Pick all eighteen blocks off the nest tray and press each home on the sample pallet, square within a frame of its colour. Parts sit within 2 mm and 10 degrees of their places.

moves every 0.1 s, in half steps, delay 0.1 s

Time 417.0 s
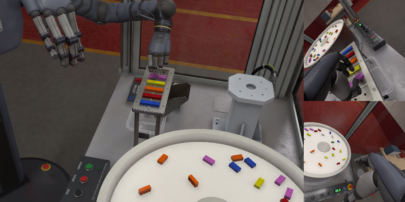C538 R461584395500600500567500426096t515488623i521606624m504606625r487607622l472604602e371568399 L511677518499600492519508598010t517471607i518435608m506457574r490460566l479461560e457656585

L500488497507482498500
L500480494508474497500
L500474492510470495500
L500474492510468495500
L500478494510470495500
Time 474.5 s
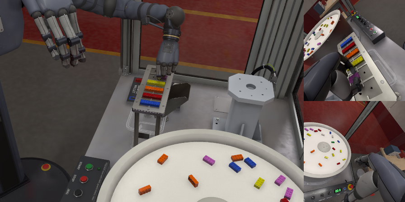C538 R461584395500600500567500426096t515488623i521606624m504606625r487607622l472604602e371569399 L518684517499600501519499598004t519467609i518442611m507454562r490457556l478458551e465648585

L503482497504500504500
L497492497501500501500
L492502500497498495500
L496492499500498497500
L503482497504500504500
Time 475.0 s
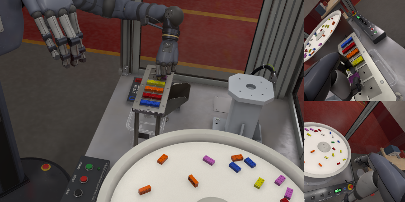C538 R461584395500600500567500426096t515488623i521606624m504606625r487607622l472604602e371569399 L518684517501600499519500598004t519467609i518442611m507454562r490457556l478458551e464649586

L497492497500502503500
L492502500494500495500
L496492499499498499500
L501484496504500504500
L497492497501500501500
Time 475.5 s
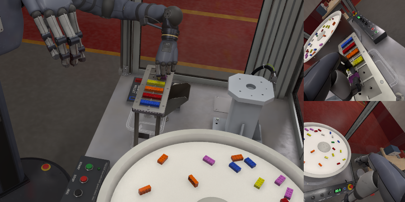C538 R461584395500600500567500426096t515488623i521606624m504606625r487607622l472604602e371569399 L518684517500600499518501598004t519467609i518442611m507454562r490457556l478458551e464649586

L492502500495500493500
L496492499500500497500
L503484497504500504500
L497492497500500503500
L492502500494498495500
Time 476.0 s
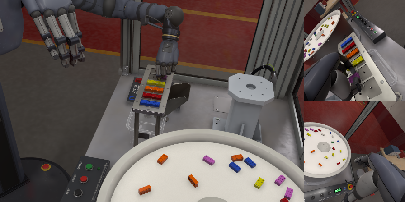C538 R461584395500600500567500426096t515488623i521606624m504606625r487607622l472604602e371569399 L518684517499600501519499598004t519467609i518442611m507454562r490457556l478458551e465648585

L496492499499500499500
L501484496504500504500
L497492497501500501500
L492502500497500495500
L496494499500500497500
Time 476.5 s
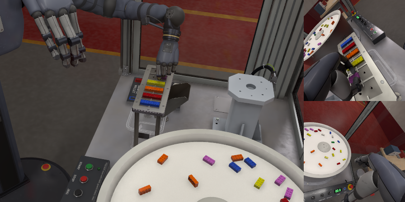C538 R461584395500600500567500426096t515488623i521606624m504606625r487607622l472604602e371569399 L518684517499600500519500598004t519467609i518442611m507454562r490457556l478458551e465648585

L503484497504500504500e517478499
L497492497501500501500
L492502500494498495500
L496494499499500499500
L503484497504500504500
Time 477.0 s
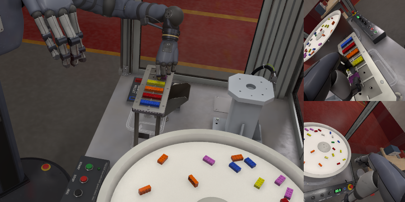C538 R461584395500600500567500426096t515488623i521606624m504606625r487607622l472604602e371568399 L518684517501600499519501598004t519467609i518442611m507454562r490457556l478458551e464648586

L497494497501500501500
L492502500494500495500
L496494499499500499500
L503484497506500505500
L497494497501500501500
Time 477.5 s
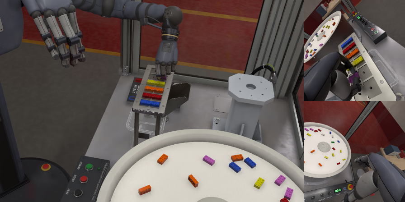C538 R461584395500600500567500426096t515488623i521606624m504606625r487607622l472604602e371568399 L518684517500600499519501598004t519467609i518442611m507454562r490457556l478458551e464648586

L492502500495498493500
L496494499499498499500
L503484497506500505500
L497494497501500501500
L492502500495500493500
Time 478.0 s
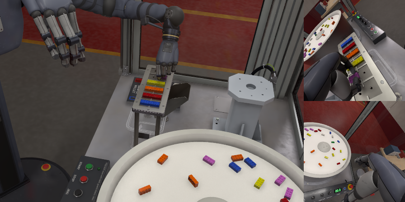C538 R461584395500600500567500426096t515488623i521606624m504606625r487607622l472604602e371569399 L518684517498600501519499598004t519467609i518442611m507454562r490457556l478458551e465647586

L496494499499500499500
L503484497504500504500
L497494497501500501500
L492502500495500493500
L496494499499500499500
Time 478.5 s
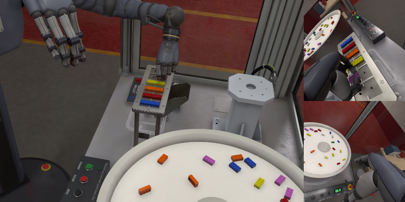C538 R461584395500600500567500426096t515488623i521606624m504606625r487607622l472604602e371569399 L518684517499600501519499598004t519467609i518442611m507454562r490457556l478458551e465647586

L503484497503500505500
L497494497501500501500
L492502500495498493500
L496494499499500499500
L503484497506500505500
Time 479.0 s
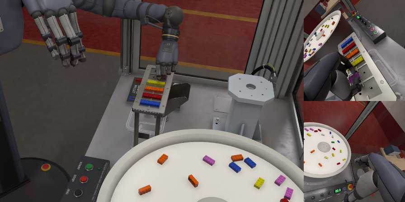C538 R461584395500600500567500426096t515488623i521606624m504606625r487607622l472604602e371568399 L518684517501600499519501598004t519467609i518442611m507454562r490457556l478458551e464648586

L497494497501500501500
L492502500495500493500
L496494499499500499500
L504484496505500507500
L501486496503500503500
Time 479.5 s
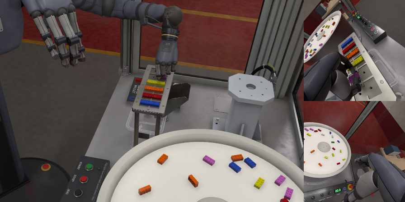C538 R461584395500600500567500426096t515488623i521606624m504606625r487607622l472604602e371568399 L518684517500600500519500598004t519467609i518442611m507454562r490457556l478458551e464648586

L499492499498498496500
hold
L499492499
hold
hold
L493500499497500497500
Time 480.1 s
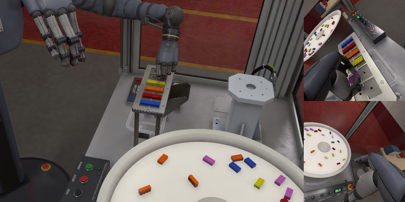C538 R461584395500600500567500426096t515488623i521606624m504606625r487607622l472604602e371568399 L518684517499600500519500598004t519467609i518442611m507454562r490457556l478458551e465647586

L490504499497500495500e486504509
L496494496501500501500
L504484493506500508500
L497494495500500503500
L490502499495500493500
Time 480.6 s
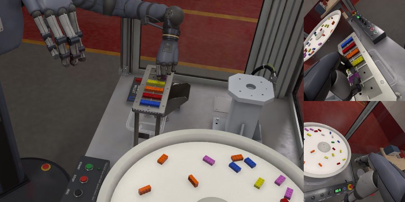C538 R461584395500600500567500426096t515488623i521606624m504606625r487607622l472604602e371568399 L518684517498600501519499598004t519467609i518442611m507454562r490457556l478458551e466646586

L496494496499500499500
L503484494505500507500
L496494496501500501500
L490502499494500492500
L496494496497500497500
